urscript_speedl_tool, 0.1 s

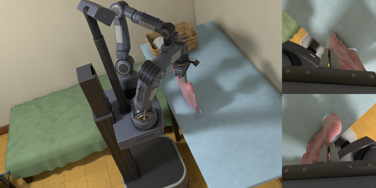R -6 1141 1249, 0 100 0, -45 -1 -89, 5. L -54 1141 1429, 0 100 1, 84 0 -55, 3. Base. Camera 2201, -15 68 71, 98 22 0

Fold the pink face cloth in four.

speedl(in_tool([0.111, -0.101, 0.051, 0.00, 0.00, 0.00]), a=5) # right
rq_move(244) # right
speedl(in_tool([0.111, 0.096, 0.051, 0.00, 0.00, 0.00]), a=5) # left
rq_move(246) # left
set_base([0.000, 0.000, 0.00])
